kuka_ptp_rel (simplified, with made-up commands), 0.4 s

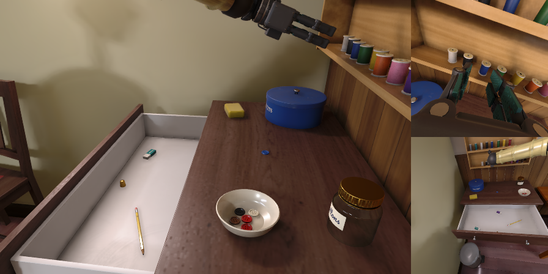R joints 124 23 30 59 66 49 92, 1122 -479 1167, 72 -59 -35, -64 -77 0, 42. Torso joints 550. Camera 436 -906 1260, 54 71 -45, 80 -61 0

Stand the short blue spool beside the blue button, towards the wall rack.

PTP_REL {A1 -3.05, A2 0.53, A3 0.32, A4 -5.77, A5 0.41, A6 -3.43, A7 -3.31}
GRIP(38.7)
